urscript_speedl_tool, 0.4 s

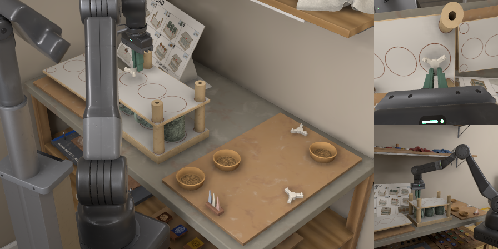R -157 952 1655, 0 100 0, -66 0 75, 9. Base. Camera 1142, 0 58 81, 100 -1 0

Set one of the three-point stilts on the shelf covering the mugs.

speedl(in_tool([0.000, -0.002, 0.008, 0.00, 0.00, 0.00]), a=5)
rq_move(255)
set_base([0.000, 0.000, 0.000])
